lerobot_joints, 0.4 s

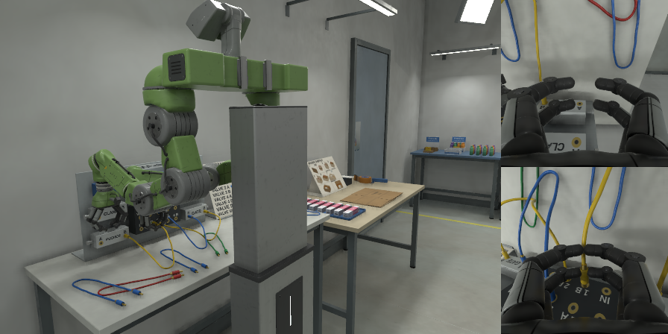R joints -32 13 50 34 32 -138 -8, 513 -25 103, 0 -40 -92, 3 92 -40, 0, tips 19 -8 131, 18 7 131, -18 10 129, -18 -12 129. L joints 1 -18 75 56 59 -146 -32, 493 202 160, 2 -1 -100, 0 100 -1, 26, tips 19 21 130, 18 -21 131, -18 -21 131, -18 21 131. Torso joints 812. Base. Camera -699 770 578, 65 -75 -16, -76 -65 -2
{"right_j1.pos": -32.2, "right_j2.pos": 12.6, "right_j3.pos": 49.8, "right_j4.pos": 33.7, "right_j5.pos": 31.9, "right_j6.pos": -138.2, "right_j7.pos": -8.0, "right_grip.pos": 0, "right_thumb_x.pos": 18.5, "right_thumb_y.pos": -8.2, "right_thumb_z.pos": 131.3, "right_index_x.pos": 18.4, "right_index_y.pos": 6.9, "right_index_z.pos": 131.2, "right_middle_x.pos": -18.4, "right_middle_y.pos": 10.3, "right_middle_z.pos": 129.2, "right_ring_x.pos": -18.4, "right_ring_y.pos": -11.8, "right_ring_z.pos": 129.2, "left_j1.pos": 0.8, "left_j2.pos": -17.7, "left_j3.pos": 74.5, "left_j4.pos": 56.2, "left_j5.pos": 58.7, "left_j6.pos": -145.6, "left_j7.pos": -32.3, "left_grip.pos": 21, "left_thumb_x.pos": 18.6, "left_thumb_y.pos": 21.1, "left_thumb_z.pos": 130.3, "left_index_x.pos": 18.4, "left_index_y.pos": -21.0, "left_index_z.pos": 130.7, "left_middle_x.pos": -18.4, "left_middle_y.pos": -21.2, "left_middle_z.pos": 131.0, "left_ring_x.pos": -18.4, "left_ring_y.pos": 21.0, "left_ring_z.pos": 130.9, "t1.pos": 812.0, "forward.pos": 0.0, "left.pos": 0.0, "turn_left.pos": 0.0}

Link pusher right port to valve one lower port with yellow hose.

{"right_j1.pos": -32.0, "right_j2.pos": 20.5, "right_j3.pos": 39.1, "right_j4.pos": 30.3, "right_j5.pos": 23.8, "right_j6.pos": -132.1, "right_j7.pos": -11.2, "right_grip.pos": 0, "right_thumb_x.pos": 18.5, "right_thumb_y.pos": 13.8, "right_thumb_z.pos": 112.3, "right_index_x.pos": 18.4, "right_index_y.pos": -24.2, "right_index_z.pos": 102.7, "right_middle_x.pos": -18.4, "right_middle_y.pos": -18.4, "right_middle_z.pos": 105.4, "right_ring_x.pos": -18.4, "right_ring_y.pos": 17.9, "right_ring_z.pos": 105.5, "left_j1.pos": 3.1, "left_j2.pos": -19.0, "left_j3.pos": 78.0, "left_j4.pos": 54.5, "left_j5.pos": 61.2, "left_j6.pos": -149.1, "left_j7.pos": -31.9, "left_grip.pos": 21, "left_thumb_x.pos": 18.6, "left_thumb_y.pos": 21.1, "left_thumb_z.pos": 130.4, "left_index_x.pos": 18.4, "left_index_y.pos": -21.1, "left_index_z.pos": 130.7, "left_middle_x.pos": -18.4, "left_middle_y.pos": -21.3, "left_middle_z.pos": 131.0, "left_ring_x.pos": -18.4, "left_ring_y.pos": 21.1, "left_ring_z.pos": 130.9, "t1.pos": 812.0, "forward.pos": 0.0, "left.pos": 0.0, "turn_left.pos": 0.0}
